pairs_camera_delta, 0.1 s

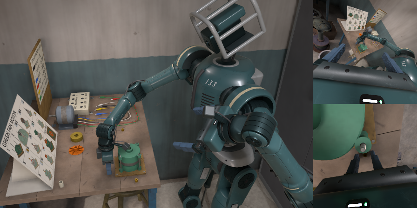R -215 295 1366, 0 86 50, 18 50 -85, 34. L 87 64 811, -65 4 76, 49 -74 46, 110. Base. Camera 973, 0 -86 -51

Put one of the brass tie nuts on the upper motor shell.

R: position x=+0 y=+6 z=+3 rotation rx=+0.0 ry=+0.0 rz=+0.1 grip=-10 | L: position x=+0 y=+0 z=+0 | base forward=+0 left=+0 turn_left=+0.0
